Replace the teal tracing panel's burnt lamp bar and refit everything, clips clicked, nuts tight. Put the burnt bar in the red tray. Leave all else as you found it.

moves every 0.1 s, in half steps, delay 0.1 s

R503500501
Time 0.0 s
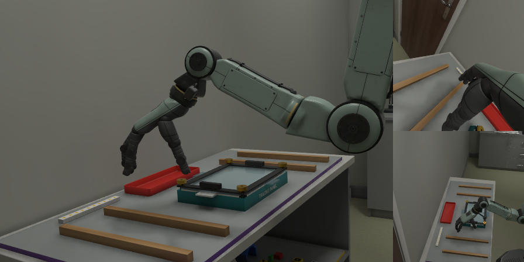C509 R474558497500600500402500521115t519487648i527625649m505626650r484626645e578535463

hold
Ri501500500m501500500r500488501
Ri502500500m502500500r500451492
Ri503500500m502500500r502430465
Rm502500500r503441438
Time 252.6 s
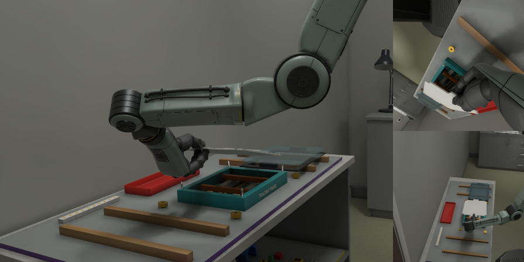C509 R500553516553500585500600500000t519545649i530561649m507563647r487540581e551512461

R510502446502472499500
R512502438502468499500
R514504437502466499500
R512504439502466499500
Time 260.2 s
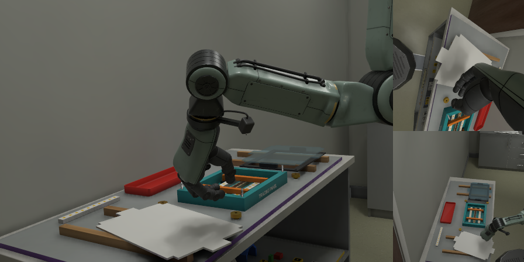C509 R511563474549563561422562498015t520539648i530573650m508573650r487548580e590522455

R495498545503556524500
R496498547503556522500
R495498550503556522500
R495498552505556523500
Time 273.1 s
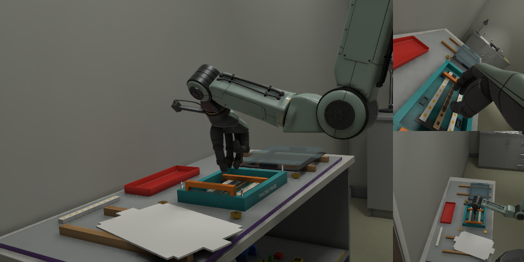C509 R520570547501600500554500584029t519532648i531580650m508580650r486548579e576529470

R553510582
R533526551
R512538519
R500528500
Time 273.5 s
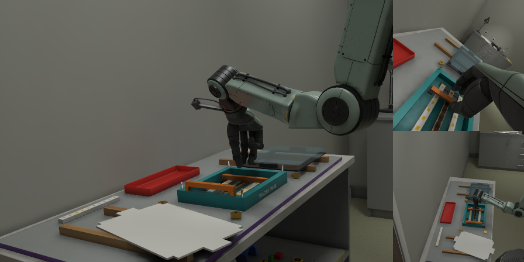C509 R531572563500600499554501584029t519532648i531580650m508580650r486548579e577528474

hold
hold
hold
hold
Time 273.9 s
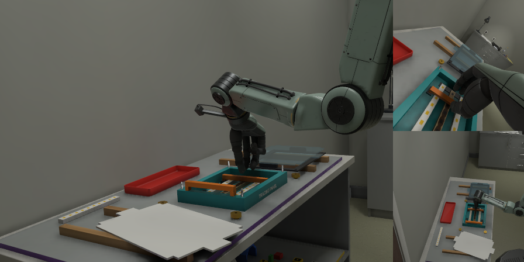C509 R532576564500600499554501584029t519532648i531580650m508580650r486548579e577529473

hold
R498504501
R497504503
R499502503
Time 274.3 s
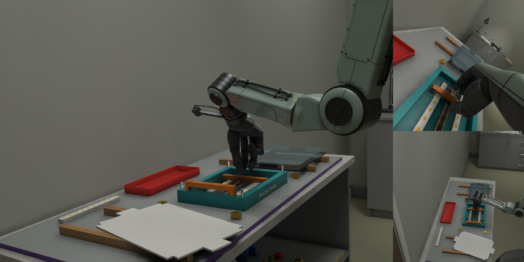C509 R530576563500600500554500584029t519532648i531580650m508580650r486548579e577529473

hold
hold
hold
R499516498t500501500i500499500m500499500
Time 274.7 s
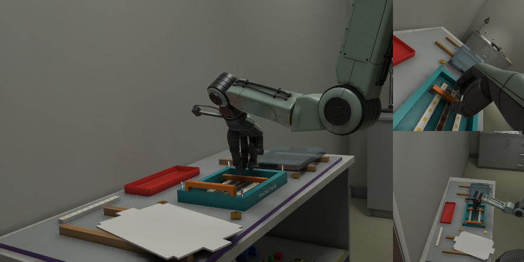C509 R530576563500600500554500584029t519532648i531580650m508580650r486548579e577529474

R497530499500502500500t501504499i499497499m500498499
R497532497t500500501i500499500m500499500
R494528495t501503500i500498500m500498500
R494518494t501512497i499494498m500494498r500500497
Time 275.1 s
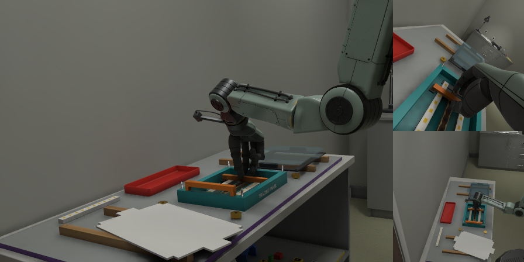C509 R531580564500600500555501584025t520534648i531578649m508578649r486548579e577529474

Rt500499500i500501500m500501500r500500501
hold
Rm500504502r500500502
hold
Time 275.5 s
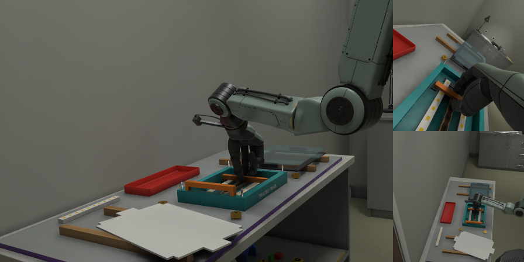C509 R530582563500600500555500584023t520536648i531578649m508578649r486548579e577529473

hold
R501502502
R501502502
R500502500
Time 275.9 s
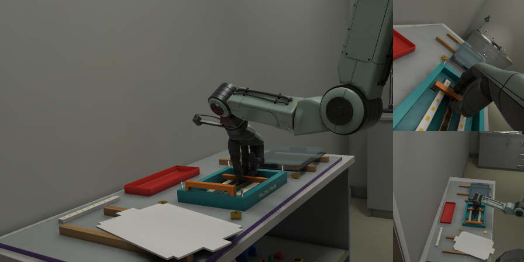C509 R531582564500600500555500584027t519533648i531579650m508579650r486548580e577529473

hold
hold
hold
Rt500504500i500497500m500496500
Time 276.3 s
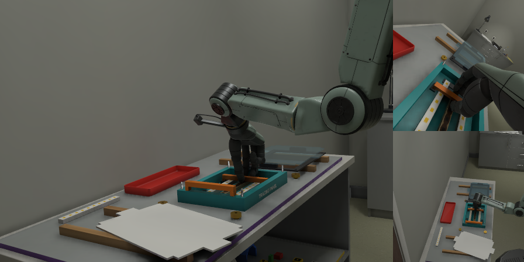C509 R531582564500600500555500584027t519533648i531579650m508579650r486548580e577529473

Rt500505500i500496500m500495500
Rt500505500i500496500m500494500
Rt500504500i500496500m500494500
Rt500504500i500496500m500494500
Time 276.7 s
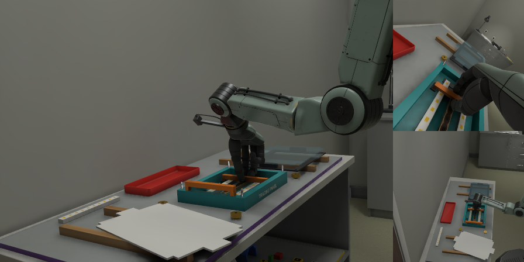C509 R531582564500600500555500584018t519538649i531575650m508574650r486548580e577529473

Rt500499500i500495500m500494500
Ri500495500m500494500
Ri500495500m500499499
Ri500495500
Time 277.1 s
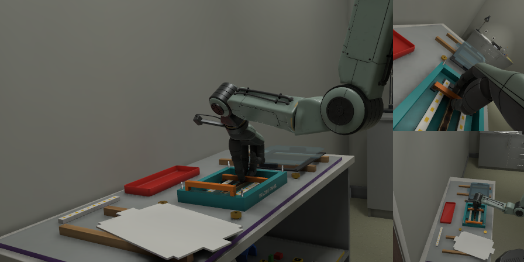C509 R531582564500600500555500584013t519537649i531570650m508569651r486548580e577529473

Ri500495500
Rt501507499i499498499m500495499r500500499
Rt501517496i498494497m499491497r500500497
Rt502525492i497490495m499488495r500500496
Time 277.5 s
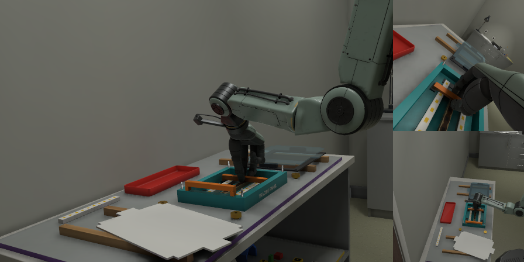C509 R531582564500600500555500584012t519537649i531567651m508568650r486548580e577529473

Rt503525491i498488495m499487494
Rt503525491i498487495m499486493r500500497
Rr500500497
Rr500500497
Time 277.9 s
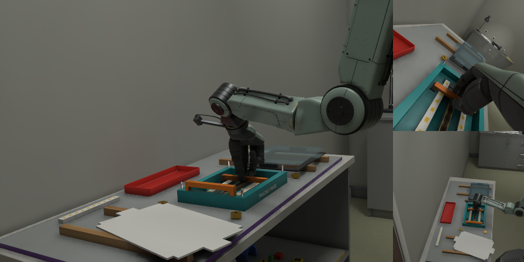C509 R531582564500600500555500584008t519540648i531567650m508567650r486548576e577529473

Rr500501497
Rr500501497
hold
Rr500501497
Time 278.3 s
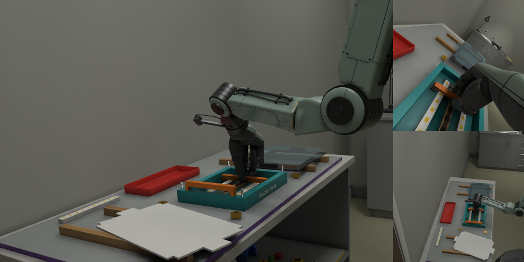C509 R531582564500600500555500584008t519540648i531567650m508567650r486549571e577529473

R497502497
hold
Rr500502498
hold
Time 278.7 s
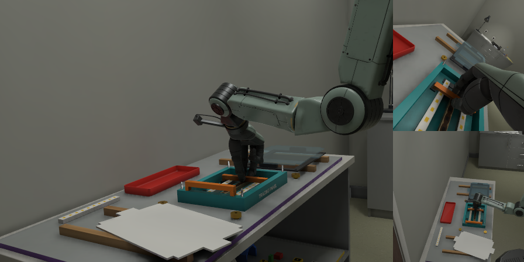C509 R531582564500600500555500584008t519540648i531567650m508567650r486550569e577529473

hold
R497494497
R497486497
R495482497
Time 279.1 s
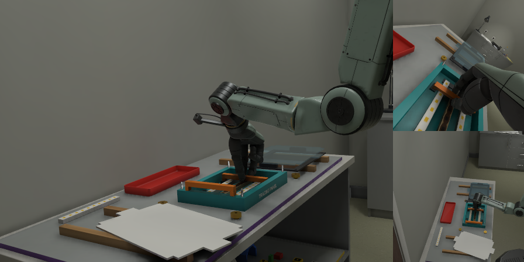C509 R531581564500600500555500584008t519540648i531567650m508567650r486552567e577529473

R497480497
R497474499
R498472501
R498482501
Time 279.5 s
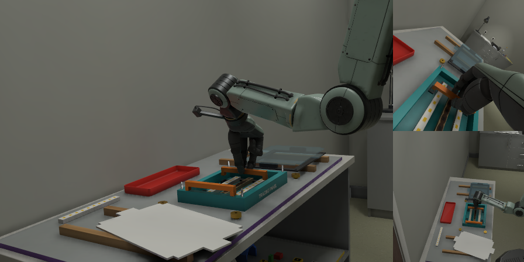C509 R531575563500600500555500584008t519540649i531567650m508567650r486552567e577529473

R497494499
hold
hold
R509496514
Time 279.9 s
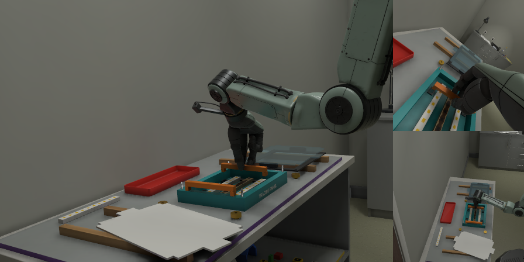C509 R531574564500600500555500584008t519540649i531567650m508567650r486552567e577529474

R518492530501498497500
R527494546
R531500553
R533506551
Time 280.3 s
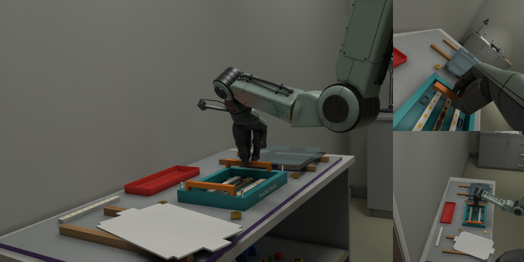C509 R536572571501600500554500584008t519540649i531567650m508567650r486552567e576528476

R528508542
R514512523
R502514506
hold
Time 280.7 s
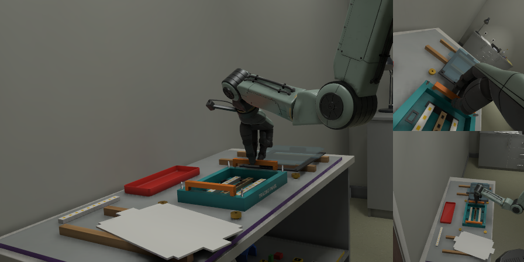C509 R541574579501600500554500584008t519540649i531567650m508567650r486552567e577527480

R497504497
hold
hold
Rt501513497i498494498m500493497
Rt500501500i500499500m500499500
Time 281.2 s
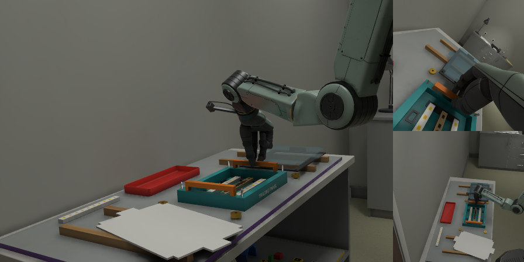C509 R541575579501600500554499584008t519540649i531567650m508567650r486552567e577527480

Rt500499500i500501500m500501500
hold
Rt500500499i500501499m500501499
Rt500500499i500501500m500501500
Rt500496500i500505500m500505500r500500501
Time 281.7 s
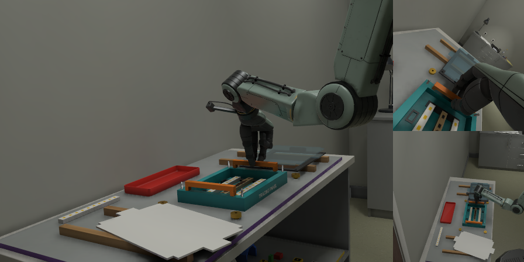C509 R541575579501600500554499584012t519537649i531569650m508569650r486552567e577527480

Rt500492500i500510500m500511500r500498505
Ri500510500r500499506
Rt500497500r500499506
Rt500501500r500499506
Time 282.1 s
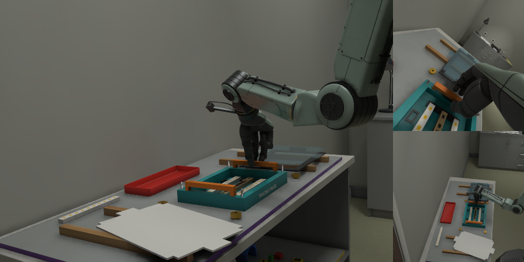C509 R541575579501600500554499584028t519531648i531577650m508578650r486551571e577527480

Rr500499505
Rr500498505
Rt500501500
R497490499
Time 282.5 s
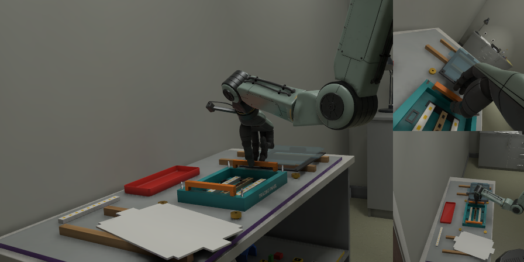C509 R541575579501600500554499584030t519531648i531580650m508580650r486549578e577527480

R497468499500498500500
R492464488498484501500
R480480471498460501500
R471496455501444502500
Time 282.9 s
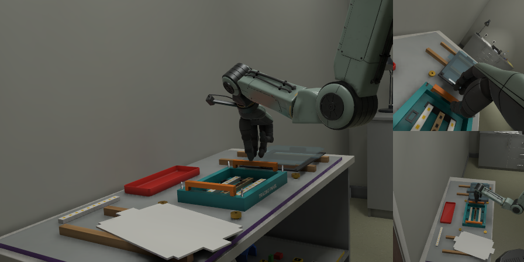C509 R540569578500600500550500587029t519532648i531580650m508580650r486548580e577527479

R467502448501438502500
R465502448500436500500
R465502448500438500500
R465504448501438502500
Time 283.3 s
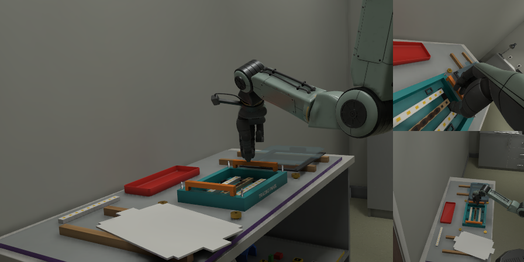C509 R534568568500600500506500600029t519532648i531580650m508580650r486548580e585531469

R465504448499436503500
R467504448499436503500
R467506449501436502500
R471518461500438500500
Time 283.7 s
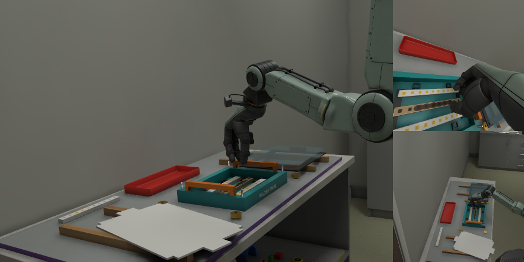C509 R527568557500600500459500591029t519532648i531580650m508580650r486548580e590532462

R482534476498440501500
R490542488499446503500
R497540497499458503500
R497528499498472501500
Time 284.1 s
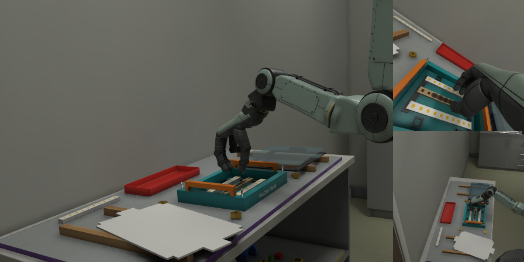C509 R523574551500600501423500564029t519532648i531580650m508580650r486548580e591532461

R497514499
hold
hold
R497510497t500501500i500499500m500498500
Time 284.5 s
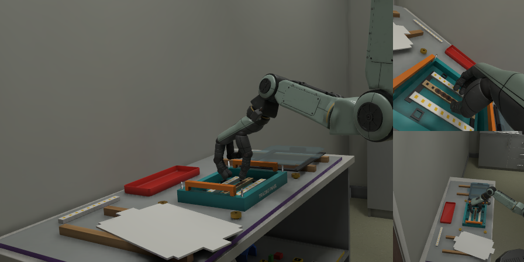C509 R523577551500600500416500554029t519532648i531580650m508580650r486548580e591532463

R497516497m500499500
R497520497t501506499i499497499m500497499r500500499
R495520497t500501500i500499500m500498500r501500500
R497522497m500499500
